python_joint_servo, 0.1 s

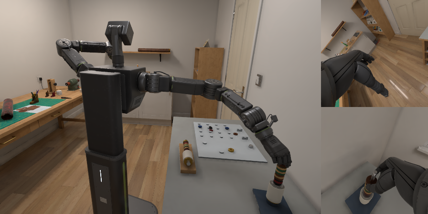R joints 82 66 107 77 -62 -42 0, -86 -822 212, 22 -38 -90, -86 -51 0, 16, tips 14 17 105, 13 55 105, 6 37 57, -8 35 51, -18 34 46. L joints -9 121 31 124 98 -63 52, 443 264 433, 0 0 -100, -100 0 0, 81, tips 13 10 103, 18 -89 104, 3 -89 105, -11 -90 102, -24 -88 86. Torso joints 779. Base. Camera -818 -607 626, 88 35 -31, 38 -93 2
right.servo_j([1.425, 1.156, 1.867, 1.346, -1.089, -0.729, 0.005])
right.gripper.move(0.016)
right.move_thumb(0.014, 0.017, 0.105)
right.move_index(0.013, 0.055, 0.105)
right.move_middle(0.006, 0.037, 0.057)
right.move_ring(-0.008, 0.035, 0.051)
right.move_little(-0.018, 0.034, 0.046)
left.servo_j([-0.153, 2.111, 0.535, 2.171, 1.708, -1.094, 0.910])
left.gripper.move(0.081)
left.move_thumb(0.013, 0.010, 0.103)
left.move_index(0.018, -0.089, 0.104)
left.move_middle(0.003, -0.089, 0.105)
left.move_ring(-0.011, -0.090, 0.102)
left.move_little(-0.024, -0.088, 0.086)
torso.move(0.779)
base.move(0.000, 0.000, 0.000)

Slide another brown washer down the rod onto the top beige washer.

right.servo_j([1.423, 1.159, 1.884, 1.340, -1.091, -0.714, -0.001])
right.gripper.move(0.001)
right.move_thumb(0.014, 0.023, 0.104)
right.move_index(0.014, 0.050, 0.104)
right.move_middle(0.006, 0.037, 0.056)
